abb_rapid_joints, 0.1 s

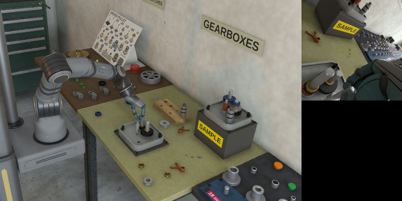R joints 102 35 101 131 -81 65 101, 402 -146 124, 0 0 -100, 49 -87 0, 2, tips 13 32 104, 20 48 105, 5 45 105. Torso joints 538. Base. Camera -259 -1198 947, 49 71 -51, 84 -53 6
MoveAbsJ [101.9,34.9,101.4,130.8,-80.5,64.7,101.4], vmax, fine, tool0;
g_MoveTo 2.2;
Set_thumb [13.5,31.7,104.1];
Set_index [20.0,48.2,105.0];
Set_middle [5.3,44.8,105.1];
Set_torso [537.6];
Set_base [0.0,0.0,0.0];

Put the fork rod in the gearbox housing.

MoveAbsJ [100.6,34.5,98.7,131.8,-82.2,63.0,103.2], vmax, fine, tool0;
g_MoveTo 0.0;
Set_thumb [13.4,36.4,102.5];
Set_index [19.5,45.6,104.1];
Set_middle [5.2,42.6,104.1];
Set_base [-0.2,0.0,0.0];
